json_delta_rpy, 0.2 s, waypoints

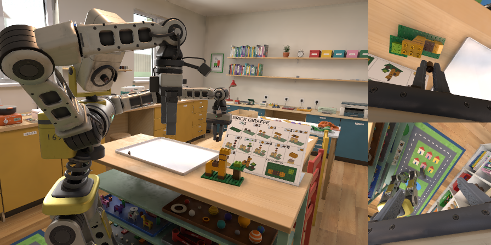R 279 -373 382, 0 0 -100, 0 -100 0, 110. L 580 123 200, 0 0 -100, -84 55 1, 15. Base. Camera 207 -957 514, 19 96 -21, 98 -18 4

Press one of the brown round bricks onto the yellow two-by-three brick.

{"right": {"position": {"x": -0.1, "y": 0.1, "z": 0.0}, "rotation": {"roll": 0.1, "pitch": 0.0, "yaw": 0.0}}, "left": {"position": {"x": 12.6, "y": -31.3, "z": -4.5}, "rotation": {"roll": 0.1, "pitch": -0.4, "yaw": -2.7}, "grip": 0.00}}
